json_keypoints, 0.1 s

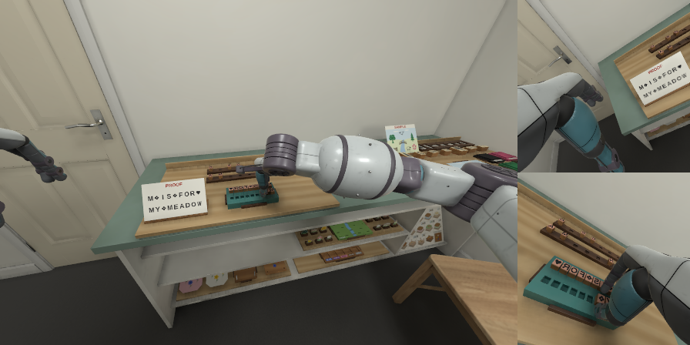R 758 -175 872, 15 -1 -99, 98 -16 15, 12, tips 21 35 153, 23 79 155, 9 56 78. L 637 333 1045, 0 0 -100, -100 0 0, 119, tips 22 14 152, 30 -130 154, 6 -130 154. Base. Head -16 31. Camera 265 -24 1251, 82 -23 -52, -27 -96 0
{"right": {"points": [739.1, -173.2, 990.4, 742.0, -172.1, 869.4, 773.3, -177.2, 874.4], "thumb": [20.8, 34.7, 152.9], "index": [23.2, 79.0, 155.0], "middle": [9.1, 55.5, 78.2]}, "left": {"points": [636.6, 332.9, 1165.2, 567.0, 332.9, 1045.2, 706.0, 332.9, 1045.1], "thumb": [21.5, 13.7, 151.9], "index": [29.9, -129.7, 153.6], "middle": [5.8, -130.1, 154.5]}, "base": [0.0, 0.0, 0.000], "head": [-0.272, 0.546]}

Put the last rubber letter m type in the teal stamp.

{"right": {"points": [745.2, -168.1, 1004.7, 747.9, -167.1, 883.6, 779.6, -172.2, 888.7], "thumb": [20.9, 34.2, 152.9], "index": [22.9, 80.5, 155.0], "middle": [9.1, 54.0, 87.3]}, "left": {"points": [636.6, 333.0, 1165.3, 567.1, 332.9, 1045.3, 706.1, 333.0, 1045.3]}, "base": [0.0, -0.1, 0.000], "head": [-0.270, 0.546]}
